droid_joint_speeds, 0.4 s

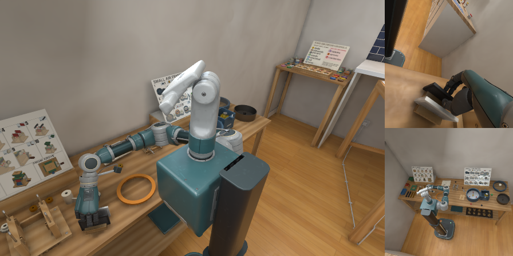R joints 74 -5 -89 81 105 -68 -76, 341 270 65, 9 15 -98, -89 46 -1, 16, tips 15 31 124, 24 62 125, 6 62 125, -10 40 66, -22 39 59. Torso joints 682. Base. Camera -234 349 815, 57 -61 -55, -71 -71 5

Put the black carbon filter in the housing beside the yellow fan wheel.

[0.00, 0.00, 0.00, 0.00, 0.00, 0.00, 0.00, 0.91, 0.000, 0.010, 0.000, 0.000, -0.008, 0.000, 0.000, -0.010, 0.000, 0.000, 0.000, 0.000, 0.000, 0.000, 0.000, 0.000, 0.000, 0.000, 0.000]
